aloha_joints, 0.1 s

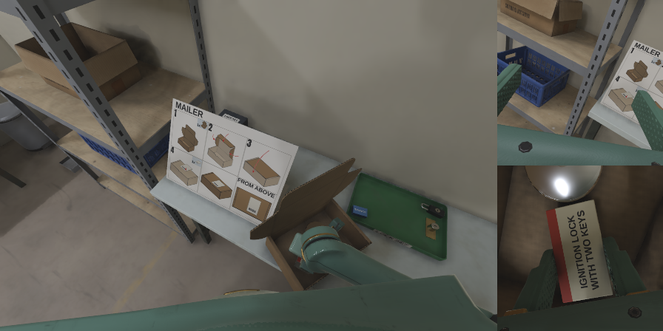R joints -3 33 -48 120 41 -110 -55, 240 -190 44, 17 -12 -98, -58 -81 0, 45. L joints -46 5 66 121 -75 68 -93, 196 492 326, 98 -16 -10, -15 -99 6, 110. Torso joints 466. Base. Camera 102 -7 694, 58 -6 -81, -10 -100 0
[-0.800, 0.093, 1.147, 2.104, -1.301, 1.188, -1.628, 1.00, -0.053, 0.576, -0.834, 2.090, 0.708, -1.922, -0.954, 0.41, 0.466, 0.000, 0.000, 0.000]

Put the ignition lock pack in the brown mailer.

[-0.799, 0.093, 1.145, 2.107, -1.303, 1.185, -1.625, 1.00, -0.055, 0.570, -0.863, 2.043, 0.663, -1.859, -0.966, 0.33, 0.466, 0.000, 0.000, 0.000]
